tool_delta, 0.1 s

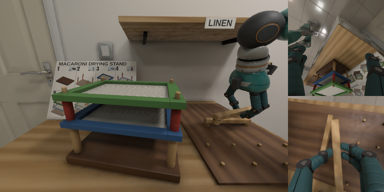R 323 151 325, 30 92 24, 28 16 -95, 13, tips 0 -13 144, 12 16 146, -12 17 146. L -439 5 86, 21 97 11, -51 1 86, 126, tips 0 76 146, 12 -74 147, -12 -75 146. Base. Head -25 18. Camera 261, 0 30 95, 100 0 0

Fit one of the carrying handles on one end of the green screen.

R475491466505497483487t500513494i500488496m500489496 L500500500500500500499t500500499i500500500m500500500 B500500500 E501500
